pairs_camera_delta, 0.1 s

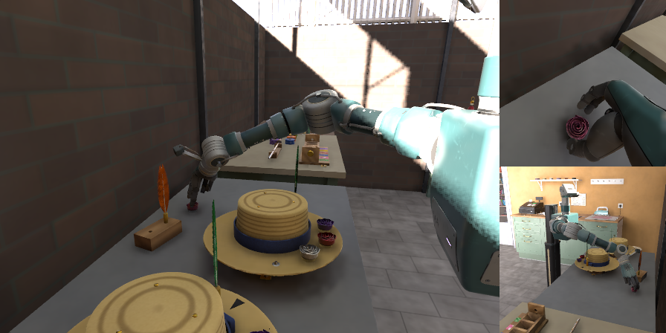R -190 108 1032, -30 93 21, -19 -27 94, 48, tips 15 16 124, 24 79 126, 6 79 125, -10 40 66, -21 39 59. Base. Camera 433, 0 -96 -28

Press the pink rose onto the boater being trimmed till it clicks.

position x=+0 y=+11 z=+3 rotation rx=+0.0 ry=+0.0 rz=+0.1 grip=-1 thumb thumb_x=+0 thumb_y=+0 thumb_z=+0 index index_x=+0 index_y=-1 index_z=+0 middle middle_x=+0 middle_y=+0 middle_z=+0 ring ring_x=+0 ring_y=+0 ring_z=+0 little little_x=+0 little_y=+0 little_z=+0 | base forward=+0 left=+0 turn_left=+0.0
